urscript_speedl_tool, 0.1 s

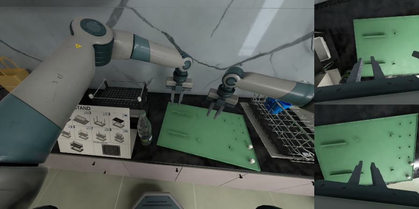R 320 526 416, 0 100 0, 87 0 -50, 30. L 110 485 477, 0 100 -1, 98 0 -17, 30. Base. Head 0 46. Camera 1528, 0 72 69, 100 0 0

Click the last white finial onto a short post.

speedl(in_tool([0.000, 0.000, 0.000, 0.00, 0.00, 0.00]), a=5) # right
rq_move(196) # right
speedl(in_tool([0.008, 0.000, 0.214, 0.00, 0.00, 0.00]), a=5) # left
rq_move(196) # left
set_base([0.000, 0.000, 0.00])
set_head([0.00, 0.00])
